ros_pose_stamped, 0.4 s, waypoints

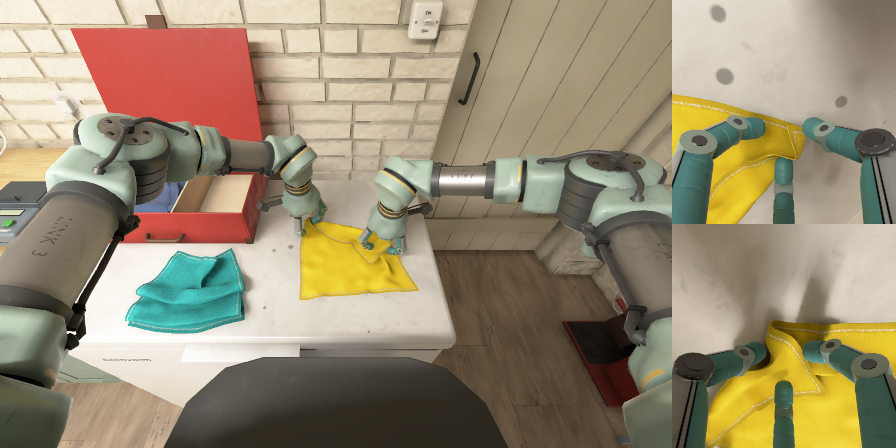R 553 -115 30, 17 0 -99, -96 25 -16, 39, tips 0 -27 147, 24 14 147, -24 14 147. L 622 83 30, 17 0 -99, 64 76 11, 38, tips 0 27 146, 23 -14 147, -23 -14 147. Base. Head 0 48. Camera 107 0 602, 66 0 -75, 0 -100 0
right_pose: {position: {x: 0.5532, y: -0.1148, z: 0.0296}, orientation: {x: -0.612, y: 0.786, z: -0.051, w: 0.068}}
right_gripper: {position: 0.0386}
right_thumb: {thumb_x: 0.0000, thumb_y: -0.0269, thumb_z: 0.1467}
right_index: {index_x: 0.0238, index_y: 0.0135, index_z: 0.1466}
right_middle: {middle_x: -0.0240, middle_y: 0.0136, middle_z: 0.1470}
left_pose: {position: {x: 0.6220, y: 0.0827, z: 0.0302}, orientation: {x: 0.345, y: 0.935, z: 0.028, w: 0.082}}
left_gripper: {position: 0.0382}
left_thumb: {thumb_x: 0.0000, thumb_y: 0.0273, thumb_z: 0.1465}
left_index: {index_x: 0.0234, index_y: -0.0139, index_z: 0.1468}
left_middle: {middle_x: -0.0232, middle_y: -0.0136, middle_z: 0.1466}
base: {forward: 0.0000, left: 0.0000, turn_left: 0.000}
head: {pan: 0.001, tilt: 0.839}

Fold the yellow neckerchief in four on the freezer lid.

right_pose: {position: {x: 0.5493, y: -0.1147, z: 0.0566}, orientation: {x: -0.612, y: 0.786, z: -0.051, w: 0.068}}
right_gripper: {position: 0.0384}
right_thumb: {thumb_x: 0.0000, thumb_y: -0.0276, thumb_z: 0.1468}
right_index: {index_x: 0.0241, index_y: 0.0142, index_z: 0.1466}
right_middle: {middle_x: -0.0239, middle_y: 0.0135, middle_z: 0.1471}
left_pose: {position: {x: 0.6112, y: 0.0826, z: 0.0633}, orientation: {x: 0.349, y: 0.933, z: 0.029, w: 0.079}}
left_gripper: {position: 0.0380}
left_thumb: {thumb_x: 0.0000, thumb_y: 0.0271, thumb_z: 0.1464}
left_index: {index_x: 0.0232, index_y: -0.0140, index_z: 0.1468}
left_middle: {middle_x: -0.0230, middle_y: -0.0137, middle_z: 0.1466}
base: {forward: 0.0000, left: 0.0001, turn_left: 0.000}
